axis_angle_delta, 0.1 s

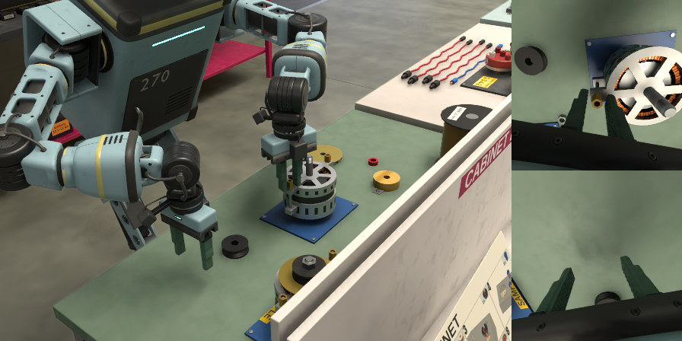R 496 -318 62, 0 0 -100, -100 -1 0, 68. L 544 -63 123, 0 -1 -100, 31 95 -1, 26. Base. Camera 1195 -890 784, -58 64 -51, 76 65 -5

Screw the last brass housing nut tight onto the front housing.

right position: 0.0 0.0 0.0
left position: 0.0 0.0 -0.1; rotation: 0.01 0.01 1.00 26.5
base: 0.0 0.0 0.0
